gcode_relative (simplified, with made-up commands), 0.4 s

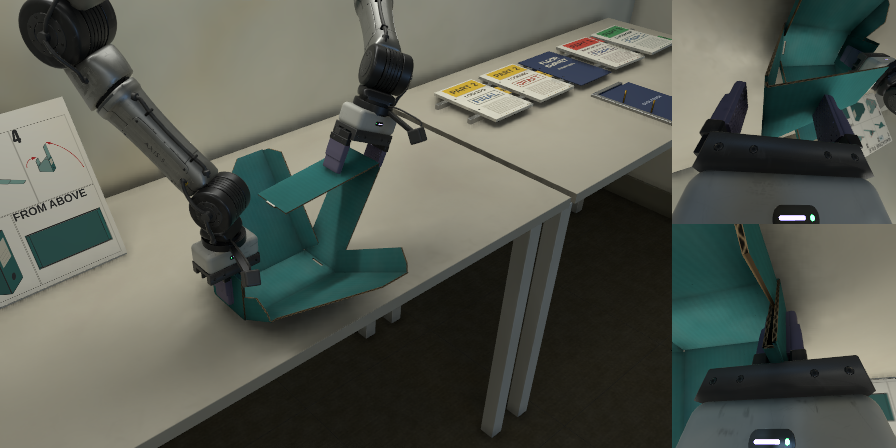R 37 -227 35, 0 0 -100, -18 -98 0, 9. L 85 36 174, -8 -41 -91, -17 -89 42, 82. Base. Camera 745 -829 781, -52 65 -56, 78 63 0

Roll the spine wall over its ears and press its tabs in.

T1 G91 G1 X0.0 Y0.0 Z0.0 A0.0 B0.0 C0.0 S0.4
T2 G91 G1 X-2.7 Y-12.7 Z-0.2 A4.0 B-0.7 C0.0 S82.0
